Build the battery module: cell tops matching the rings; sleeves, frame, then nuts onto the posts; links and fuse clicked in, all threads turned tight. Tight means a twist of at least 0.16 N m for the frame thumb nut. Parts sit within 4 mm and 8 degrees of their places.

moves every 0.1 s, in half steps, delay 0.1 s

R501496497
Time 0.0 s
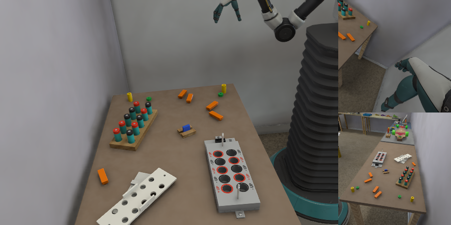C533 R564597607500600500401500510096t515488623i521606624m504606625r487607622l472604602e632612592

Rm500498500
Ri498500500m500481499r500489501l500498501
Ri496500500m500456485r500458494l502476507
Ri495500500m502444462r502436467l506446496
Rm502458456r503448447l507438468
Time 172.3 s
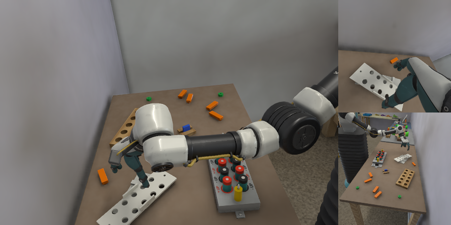C533 R461628377500600499421501561093t515493624i524601626m506601625r490540566l479539560e558595373

hold
hold
hold
R503506501
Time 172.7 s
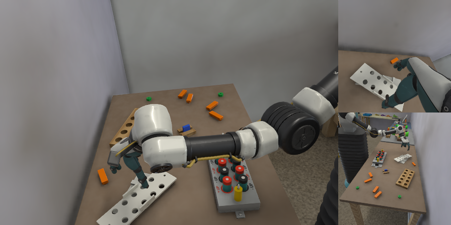C533 R460628377500600499421501561093t515493624i524601626m506601625r490540566l479539560e558595373

R504520505500502500500
R504544513500506500500
R504560520498508501500
R505572522498510501500
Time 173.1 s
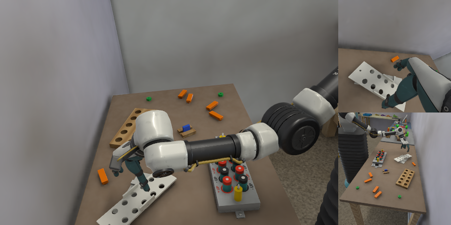C533 R460634379500600499422501563093t515493624i524601626m506601625r490540566l479539560e559596374

R506572519498508501500
R506556513500506500500
R504534507
R503512501
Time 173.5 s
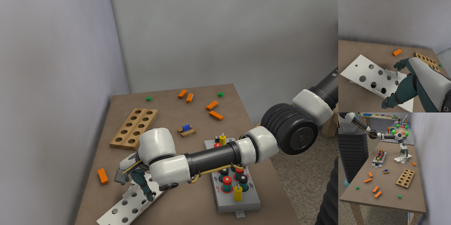C533 R461647382501600498425502567093t515493624i524601626m506601625r490540566l479539560e560598377

hold
hold
R501508497503500501500
R501522497504498501500
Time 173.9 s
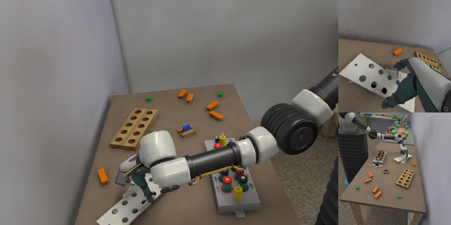C533 R461648383500600498425501567093t515493624i524601626m506601625r490540566l479539560e560598377

R501530497503498501500
R502528499
R502518499
hold
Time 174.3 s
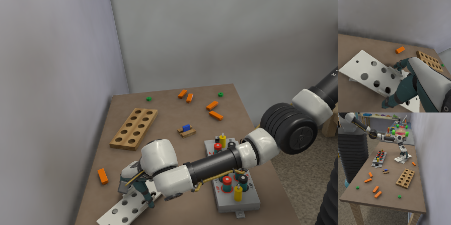C533 R461655383500600500425500566093t515493624i524601626m506601625r490540566l479539560e559598377

hold
Rt500505500i500495500m500495500
hold
R502498499t500505500m500495500
Rt500504500i500496500m500495500
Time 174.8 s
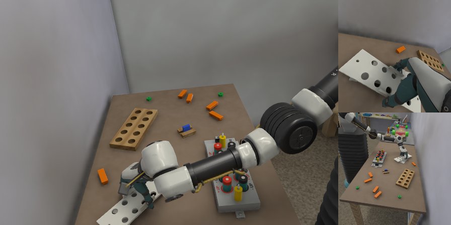C533 R461655382500600500425500566085t515497625i524596626m506597625r490540566l479539560e559598377

Rt500505500i500496500m500495500
Ri500496500m500495500
Rt500504500i500496500m500495500
Rt500499500i500496500m500500499
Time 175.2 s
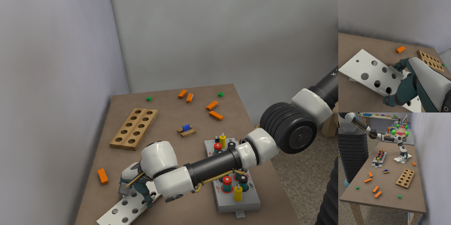C533 R461655383500600500425500566075t515501624i524592626m506592625r490540566l479539560e559598377

Rt500506501i500499500m500498500
Rt500515501i500496501m500495500r500501498l500501498
Rt501524499i499492500m500490499r500500497l501500497
R504496499t501523499i499490500m500489499l501500497
